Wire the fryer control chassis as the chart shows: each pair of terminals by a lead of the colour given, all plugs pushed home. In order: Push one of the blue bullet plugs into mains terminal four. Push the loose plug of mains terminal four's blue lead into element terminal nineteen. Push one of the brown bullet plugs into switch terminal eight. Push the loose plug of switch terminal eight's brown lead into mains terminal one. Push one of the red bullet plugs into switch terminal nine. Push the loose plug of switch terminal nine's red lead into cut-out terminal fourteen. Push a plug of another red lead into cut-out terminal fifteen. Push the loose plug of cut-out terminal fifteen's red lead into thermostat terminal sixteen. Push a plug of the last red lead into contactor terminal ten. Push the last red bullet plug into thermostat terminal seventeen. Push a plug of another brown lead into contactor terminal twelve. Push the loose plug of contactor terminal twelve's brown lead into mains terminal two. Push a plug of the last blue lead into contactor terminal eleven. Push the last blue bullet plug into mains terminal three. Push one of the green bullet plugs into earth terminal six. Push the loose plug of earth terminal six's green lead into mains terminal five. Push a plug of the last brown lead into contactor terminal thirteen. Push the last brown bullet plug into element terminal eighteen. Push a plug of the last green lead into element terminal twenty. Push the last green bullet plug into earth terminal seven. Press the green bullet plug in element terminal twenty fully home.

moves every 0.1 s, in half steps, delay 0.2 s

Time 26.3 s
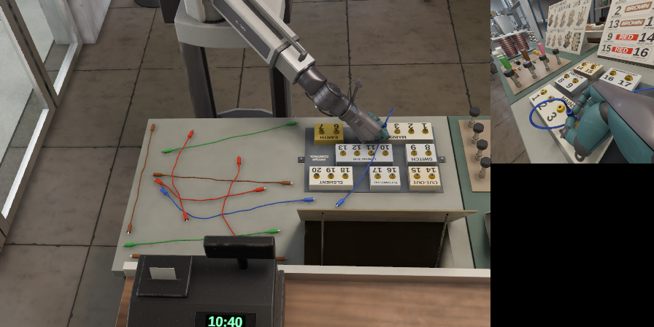C550 R572865576561569539542514410000t520537604i519557602m507533574r492529567l483531560e512819597

Rt499494501i499506502m499501503r499501503l500500503
Rt500498500i500501501r499501503l499501504
Ri500499500m500501503r500501503l500501504
R500496500498498504500m500501503r500501502l500501505
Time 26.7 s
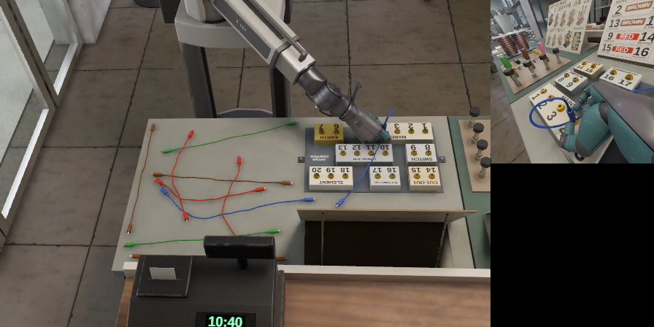C550 R572865576560569539542514411009t517528605i517568605m507535581r492530574l482532566e512819597

R500492500495498507500t500501500l500501505
R500490500494500508500m500501502l500501503
R499492498494502508500m500501502l500500501
R499494498
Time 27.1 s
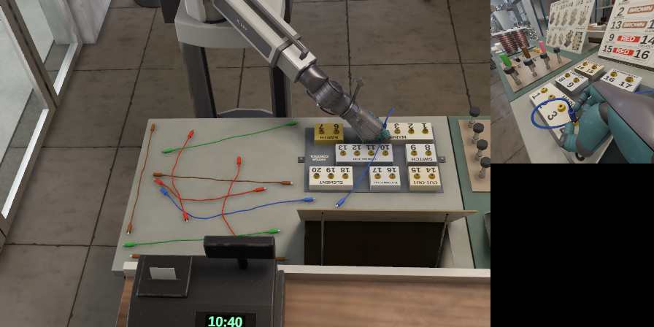C550 R573865576557573538543513411009t518528604i518567605m506536585r491532578l482532571e513818597

R499498498m500500501l501500500
hold
hold
hold
hold
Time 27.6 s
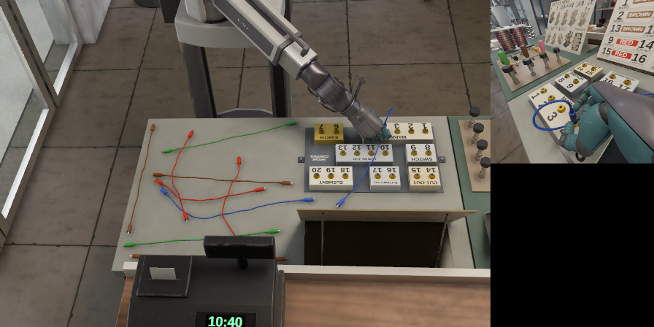C550 R573864576556575536542512410008t518529604i518567605m506536587r491532578l482532571e514816599

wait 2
R497500500
hold
R499500498
hold
Rt500503499i501496499
R499500498500498503500t500505500i501495499
R499500498498498504500t500504500i501495499
R497498500500500500500i500495499
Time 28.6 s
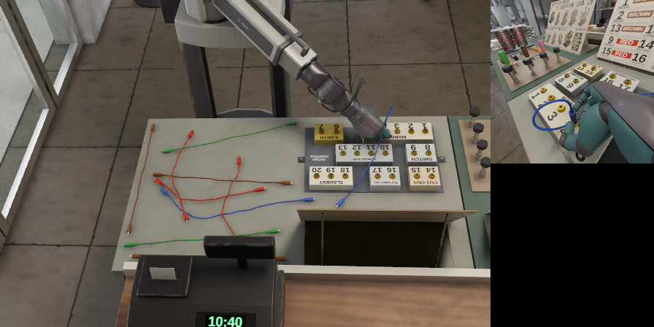C550 R573864576556575536542512410007t518529604i518566605m506536587r491532578l482532571e514816599

R497498500t500501500i500495499
R499500498500500497500t500502500i499500500
Rt500503500i500501500
R497500500502500499500t500504500
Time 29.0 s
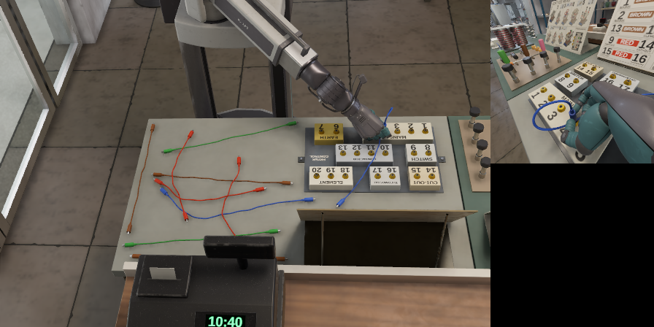C550 R573864576555576536542512410000t518534604i518561604m506536587r491532578l482532571e514816599

Rt500503498i501495498l500500499
Rt502512492i503486491m500499496r500499496l501499497
Rt503520485i505479484m500498496l502499496
R499496498t503523483i505478482m500498496r500499496l502499496
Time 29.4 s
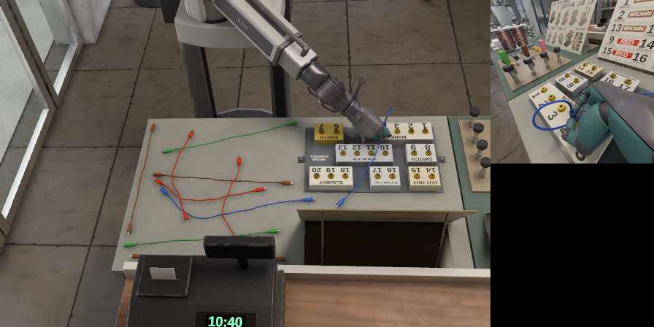C550 R573864576555575536542512410000t517537604i519561604m506536587r491532578l482532571e514816599

R499492498m500498496r500499496l502500496
R497490497m500498496r500499496l501499496
R497488497t504523482i505478482m500499496r500499496l501499496
R497488497t504523481i505477481m500499496r500499496l501499496
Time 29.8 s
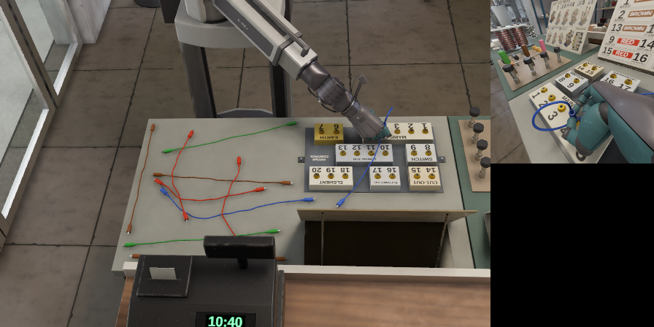C550 R573864576555575537542513410000t517538604i519558603m507534582r492531574l483531565e514816599

Rt505524480m500499496r500499496l501500497
R497490497i506477480m500499496r500499496l501500498
Rm500499496r500499496l500501498
hold
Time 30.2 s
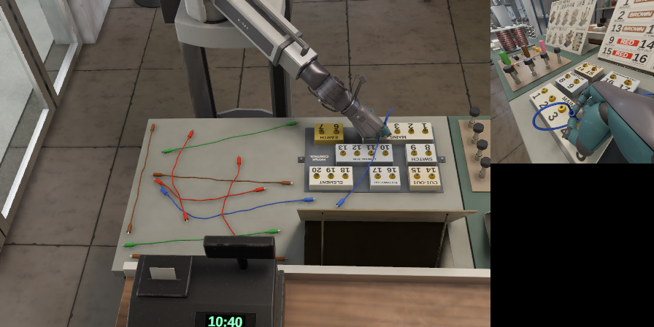C550 R573863576556575537542513410000t516538605i519558604m507533577r492529570l484530560e514815599

Rm500500497r500500496l500501499
R497502497505500493500
R495504497510500487500
R488504502m500501498r500500497l501500500
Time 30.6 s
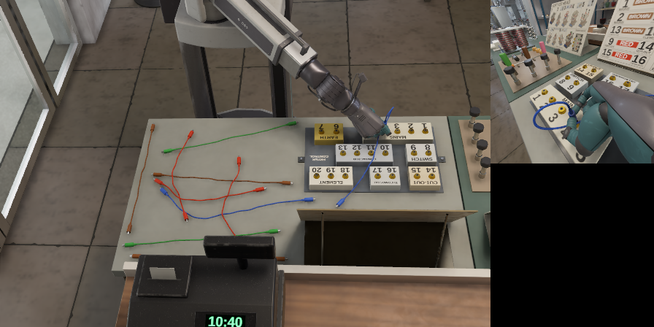C550 R573862576555575536542513410000t517538605i519558604m507532573r492528566l483531558e514814598

R482504507503500497500
R479504512
R479506512
R489498506
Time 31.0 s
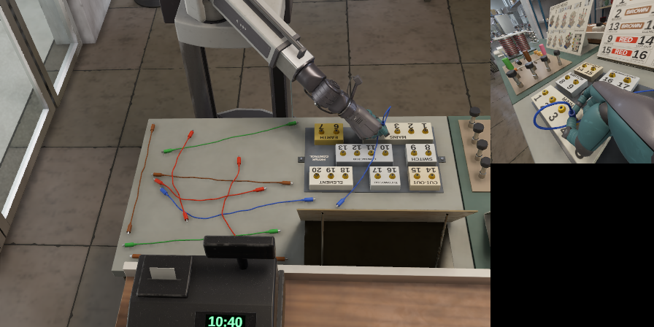C550 R571862577560570540543514411000t518538605i519558604m507533570r492528564l483531557e511817598

R500488497
R514486489t503522483i505479483
R524490482t502518487i504483487m500499498r500500497l500500498
R518494488t502513491i503487491
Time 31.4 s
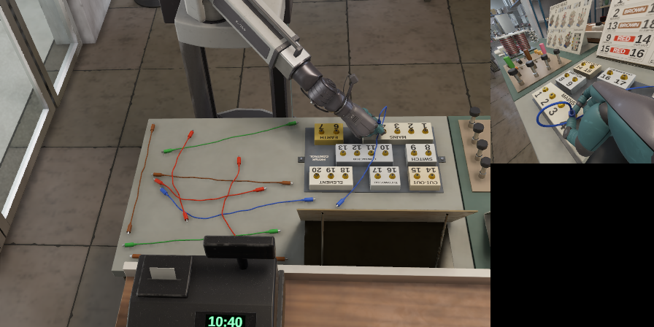C550 R569862578560570540543514411000t517538605i519558604m507533570r492528564l483531556e509816599

Rt502512492i503487492m500500499r499500498l500501500
R499498498l501500501
hold
hold
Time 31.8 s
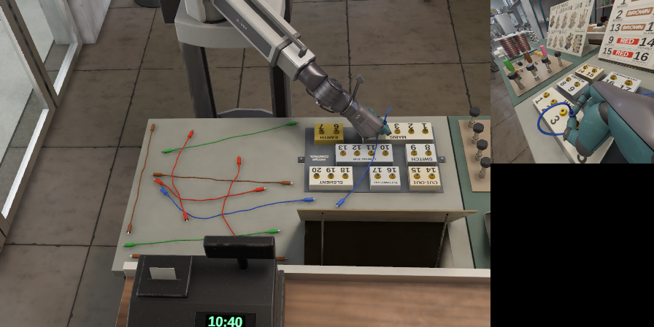C550 R573861576560570540543514411000t517537604i519558604m507532569r492528562l483531555e513815597

R497502497498500501500
R497506497497500503500i503488492m500500501r500501500l500500502
R499508498
R499510498
R499508498
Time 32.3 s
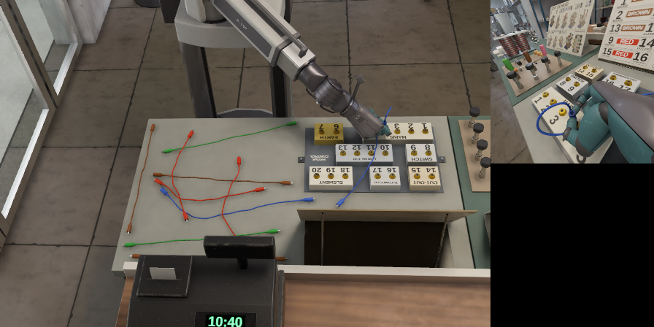C550 R573861576559570539543514411000t517537604i519558604m507532569r492528563l483531555e513815597

R497506497
R499508498t502515491i503486491l501500501
R497510500t502518489i504484489
Rt502520487i504482487
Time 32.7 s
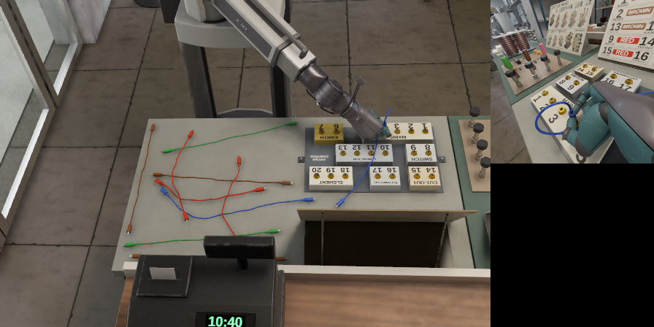C550 R573863576559571539543514411000t517537604i519558604m507532570r492529564l482531556e513817597

Rt503523485i505480485
Rt503525482i505479482
Rt503526481i505478481
R502506499
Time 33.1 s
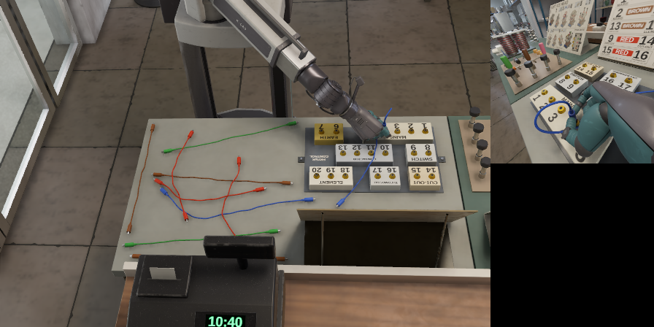C550 R573863576559571539543513411000t518537604i519557603m507532570r492529564l483531556e513817597

R502512499
R503518500
R503522500
R503524500
